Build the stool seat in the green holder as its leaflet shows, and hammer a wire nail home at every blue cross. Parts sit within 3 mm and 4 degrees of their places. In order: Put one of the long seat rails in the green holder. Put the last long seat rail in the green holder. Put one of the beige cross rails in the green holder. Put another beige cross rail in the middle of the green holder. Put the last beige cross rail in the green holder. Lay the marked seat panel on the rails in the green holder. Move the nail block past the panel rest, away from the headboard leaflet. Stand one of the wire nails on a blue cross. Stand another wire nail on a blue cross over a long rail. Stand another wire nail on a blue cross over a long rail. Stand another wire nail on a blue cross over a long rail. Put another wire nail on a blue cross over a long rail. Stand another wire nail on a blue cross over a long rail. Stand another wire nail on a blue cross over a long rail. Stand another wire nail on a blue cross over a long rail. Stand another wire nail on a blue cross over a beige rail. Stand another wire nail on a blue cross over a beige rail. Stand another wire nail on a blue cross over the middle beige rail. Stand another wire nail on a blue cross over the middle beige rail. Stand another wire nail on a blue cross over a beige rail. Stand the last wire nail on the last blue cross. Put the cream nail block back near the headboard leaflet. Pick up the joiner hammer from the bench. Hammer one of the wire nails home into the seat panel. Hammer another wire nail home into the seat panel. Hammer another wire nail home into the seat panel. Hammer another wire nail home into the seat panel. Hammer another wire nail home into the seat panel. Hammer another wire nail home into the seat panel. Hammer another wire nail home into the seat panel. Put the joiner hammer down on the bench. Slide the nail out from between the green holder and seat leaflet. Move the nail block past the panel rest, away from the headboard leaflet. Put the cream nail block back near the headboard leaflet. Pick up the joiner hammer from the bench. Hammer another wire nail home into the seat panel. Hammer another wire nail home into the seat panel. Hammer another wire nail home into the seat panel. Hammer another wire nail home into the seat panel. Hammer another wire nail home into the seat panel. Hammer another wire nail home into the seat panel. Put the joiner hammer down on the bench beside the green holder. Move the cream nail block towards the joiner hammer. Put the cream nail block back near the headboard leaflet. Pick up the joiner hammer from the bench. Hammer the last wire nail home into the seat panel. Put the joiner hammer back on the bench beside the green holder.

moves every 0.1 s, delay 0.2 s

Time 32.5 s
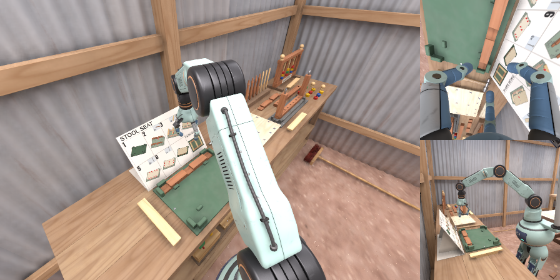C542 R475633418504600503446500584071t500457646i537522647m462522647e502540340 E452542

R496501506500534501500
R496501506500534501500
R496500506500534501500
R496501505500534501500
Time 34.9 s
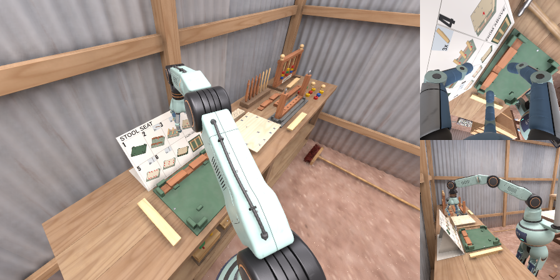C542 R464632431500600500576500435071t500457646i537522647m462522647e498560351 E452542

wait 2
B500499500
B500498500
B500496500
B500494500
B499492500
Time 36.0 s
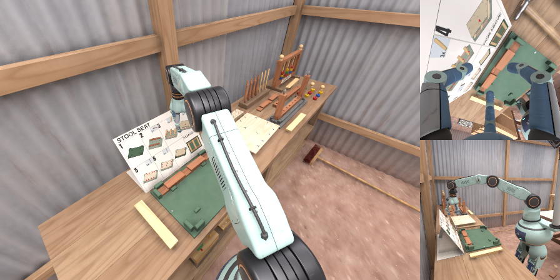C542 R464632431500600500576500435071t500457646i537522647m462522647e497560351 E452542

B499484499
B499483499
B499481500
B499479500
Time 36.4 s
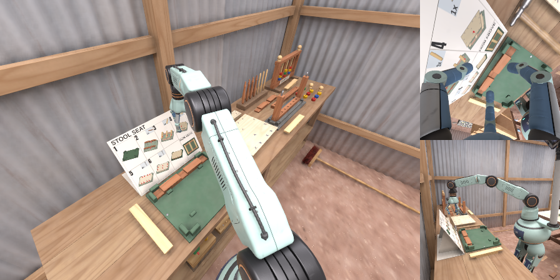C542 R464632431500600500576500435071t500457646i537522647m462522647e497560351 E452542

B499478500
B498477500
B498475500
B498474499
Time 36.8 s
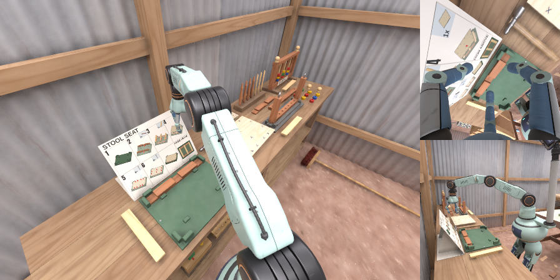C542 R464632431500600500576500435071t500457646i537522647m462522647e497560350 E452542

B498473499
B498471500
B499470500
B498469499
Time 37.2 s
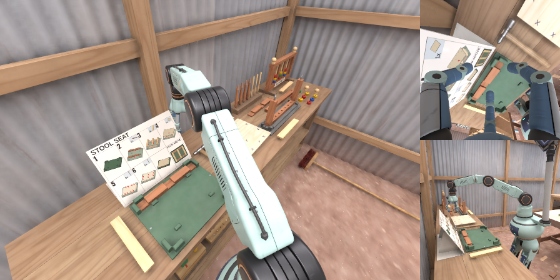C542 R464632431500600500576500435071t500457646i537522647m462522647e497560350 E452542

B498468499
B498467500
B498466500
B498465499
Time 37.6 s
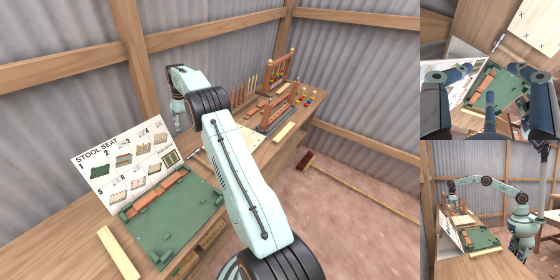C542 R464632431500600500576500435071t500457646i537522647m462522647e496560350 E452542

B498464499
B497463500
B497463500
B497462499
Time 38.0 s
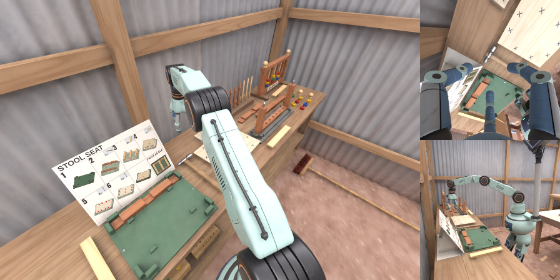C542 R464632431500600500576500435071t500457646i537522647m462522647e496560350 E452542

B498462499
B498461500
R500501500 B498460500
B497460499
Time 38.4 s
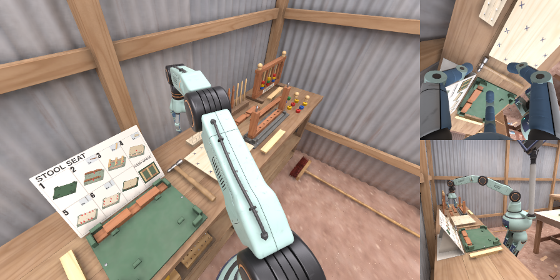C542 R464632431500600500576500435071t500457646i537522647m462522647e498560351 E452542

B497459499
B497460499
B497459500
B498459500
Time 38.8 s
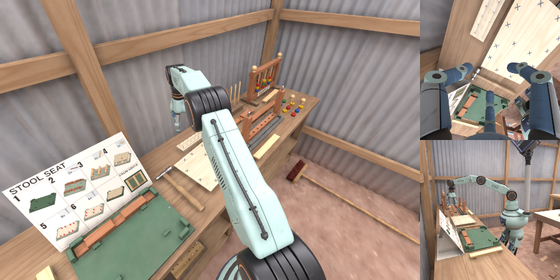C542 R464632431500600500576500435071t500457646i537522647m462522647e496560350 E452542

B498460499
B497459499
B497460499
B497460500
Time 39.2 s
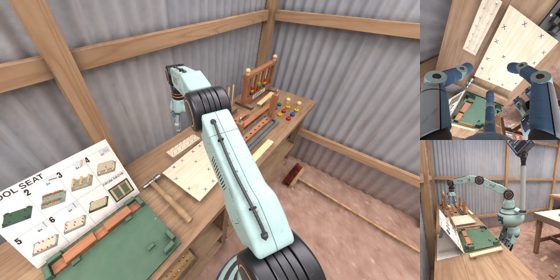C542 R464633431500600500576500435071t500457646i537522647m462522647e496560349 E452542

B498460500
B498460499
B497461499
B497461500
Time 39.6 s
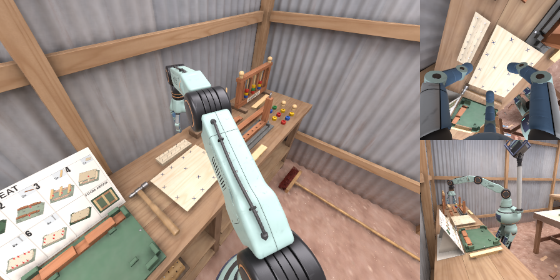C542 R464632431500600500576500435071t500457646i537522647m462522647e496560350 E452542

B498462500
B498463499
B498464499
B497464499
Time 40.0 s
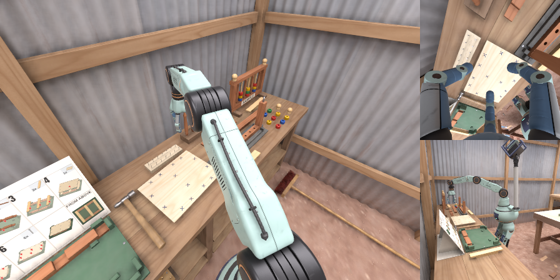C542 R464632431500600500576500435071t500457646i537522647m462522647e496560350 E452542

B497464500
B498465500
B498466500
B498468499
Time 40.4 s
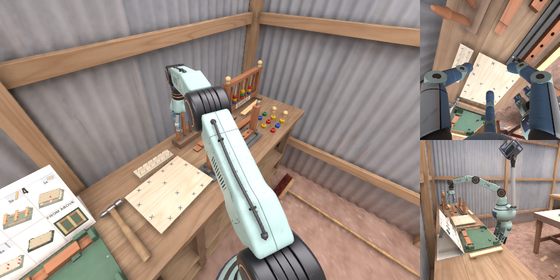C542 R464632431500600500576500435071t500457646i537522647m462522647e496560350 E452542

B498469499
B498470499
B498471500
B498473500
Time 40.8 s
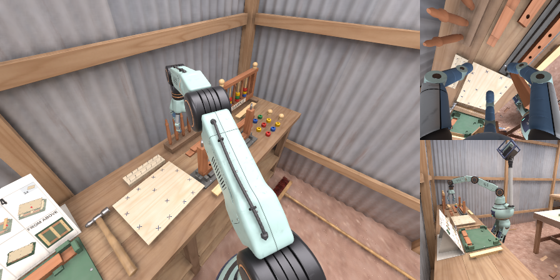C542 R464632431500600500576500435071t500457646i537522647m462522647e496560350 E452542

B498474500
B499475500
B499476500
B499477499
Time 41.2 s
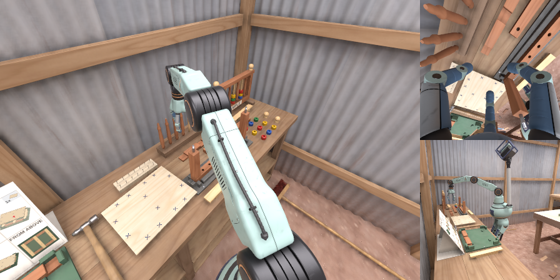C542 R464632431500600500576500435071t500457646i537522647m462522647e497560350 E452542

B498479499
B498481500
B499483500
B499484500
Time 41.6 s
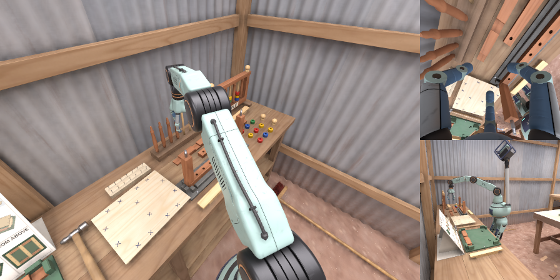C542 R464633431500600500576500435071t500457646i537522647m462522647e497560350 E452542

B499485500
B499487500
B499489499
B500490499
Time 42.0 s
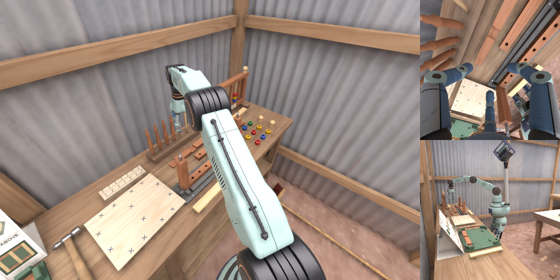C542 R464633431500600500576500435071t500457646i537522647m462522647e497560350 E452542

B500492500
B500494500
B499496500
B500497500
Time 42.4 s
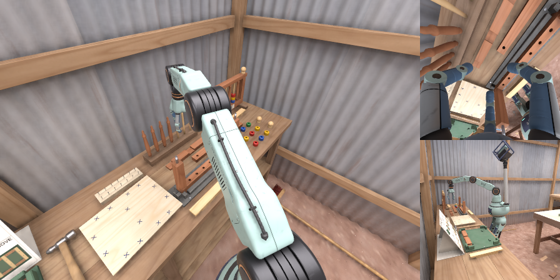C542 R464633431500600500576500435071t500457646i537522647m462522647e498560351 E452542

hold
hold
hold
hold
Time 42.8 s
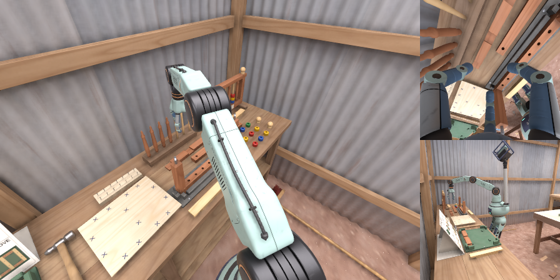C542 R464633431500600500576500435071t500457646i537522647m462522647e498560351 E452542

hold
hold
hold
R495508502500499500500
R491518505
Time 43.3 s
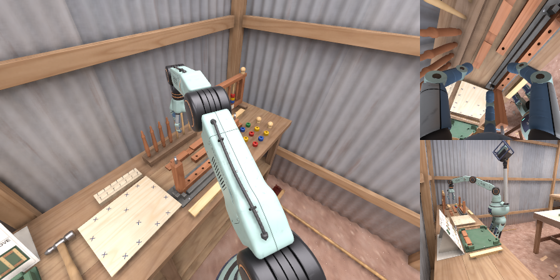C542 R464633431500600500576500435071t500457646i537522647m462522647e498560351 E452542

R493533504
R497546502
R499556500
R500562500
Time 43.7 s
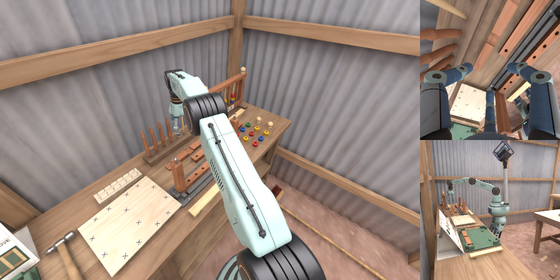C542 R461641432500600500577500436071t500457646i537522647m462522647e496566353 E452542

R500557500
R500550500
R500536500
R500525500
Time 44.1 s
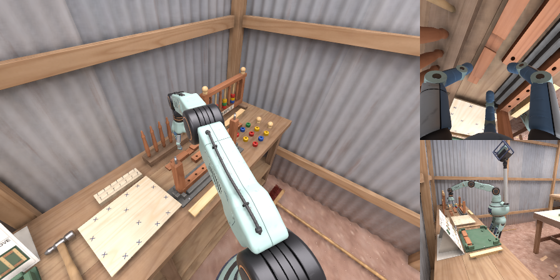C542 R461663432500600500577500436071t500457646i537522647m462522647e494577356 E452542

R500513501
hold
hold
hold
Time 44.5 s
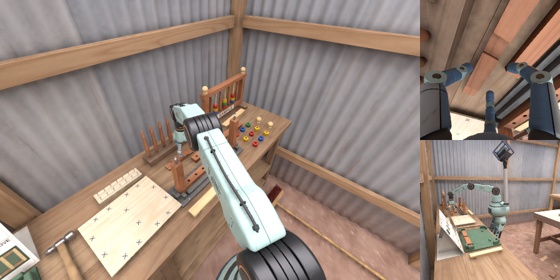C542 R461678432500600500577500436071t500457646i537522647m462522647e494584358 E452542

hold
R499509498
R498519497
R498522497
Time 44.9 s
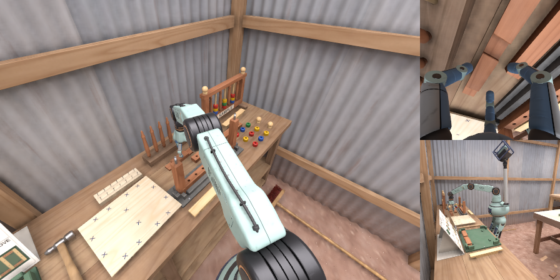C542 R461678432500600500577500436071t500457646i537522647m462522647e494584358 E452542

R499519499
R500517500
R500516500
R500509500
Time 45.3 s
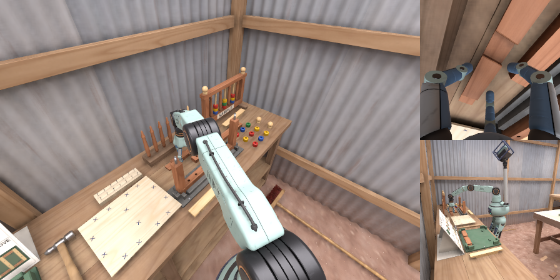C542 R461687431500600500577500436071t500457646i537522647m462522647e493589358 E452542

hold
hold
Rt500505501i496497500m505497500
hold
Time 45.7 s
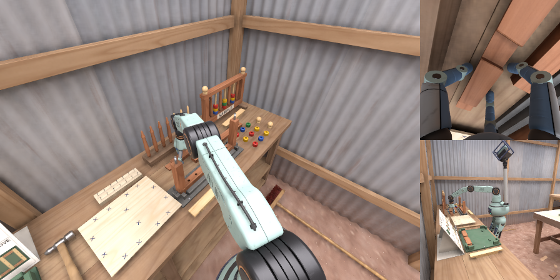C542 R461690431500600500577500436071t500457646i537522647m462522647e493592358 E452542

Rt500505500i496497500
Rt500505500i495497500m504497500
Rt500506498i493496498m507496498
Rt500513496i484491494m516491494
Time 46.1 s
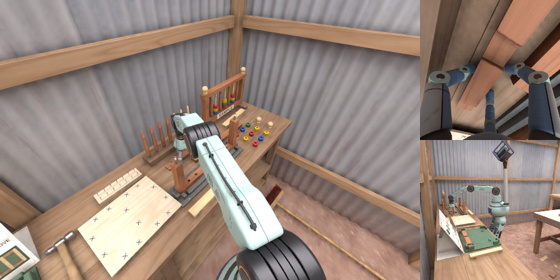C542 R461690431500600500577500436061t500461647i534519647m467519647e493592358 E452542

Rt500519493i477487490m524486489
Rt500520493i480487491m521486490
Rt500521492i487488494m513486493
Rt500523491i494488496m505487496
